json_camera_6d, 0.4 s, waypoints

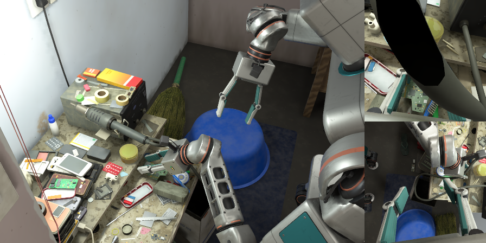R 156 -21 1102, -29 86 43, -96 -23 -17, 80. L -119 143 1257, -72 22 65, 39 -65 65, 43. Camera 1036, 1 -70 -71
{"right": {"position": [0.156, -0.021, 1.102], "rotation": [0.047, 0.459, -0.887, -0.957, -0.234, -0.171], "gripper": 0.080}, "left": {"position": [-0.119, 0.143, 1.257], "rotation": [-0.569, -0.726, -0.386, 0.389, -0.651, 0.652], "gripper": 0.043}}

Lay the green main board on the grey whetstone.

{"right": {"position": [0.156, -0.021, 1.103], "rotation": [0.047, 0.459, -0.887, -0.957, -0.234, -0.171], "gripper": 0.080}, "left": {"position": [-0.090, 0.146, 1.217], "rotation": [-0.513, -0.812, -0.279, 0.532, -0.555, 0.639], "gripper": 0.040}}
